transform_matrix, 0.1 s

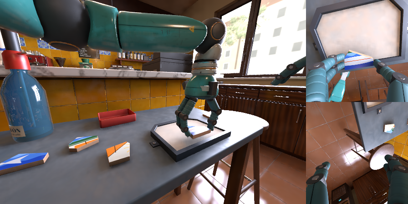R 441 -383 159, 41 -15 -90, 90 24 37, 126, tips 0 -75 146, 12 74 147, -12 74 147. L 468 -120 51, 2 1 -100, 27 -96 -1, 66, tips 0 47 146, 12 -36 147, -12 -36 147. Base. Camera 192 2 186, 98 2 -21, 2 -100 0
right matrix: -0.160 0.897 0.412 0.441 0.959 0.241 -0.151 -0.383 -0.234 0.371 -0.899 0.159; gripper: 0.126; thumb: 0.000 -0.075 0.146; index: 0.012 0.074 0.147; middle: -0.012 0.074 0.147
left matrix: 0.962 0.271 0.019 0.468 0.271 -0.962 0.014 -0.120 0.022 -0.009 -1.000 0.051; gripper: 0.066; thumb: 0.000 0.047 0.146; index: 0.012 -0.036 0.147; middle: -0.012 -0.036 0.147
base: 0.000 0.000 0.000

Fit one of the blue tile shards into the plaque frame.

left matrix: 0.962 0.271 0.019 0.467 0.271 -0.963 0.015 -0.120 0.022 -0.009 -1.000 0.046; gripper: 0.051; thumb: 0.000 0.037 0.146; index: 0.012 -0.028 0.146; middle: -0.012 -0.027 0.146
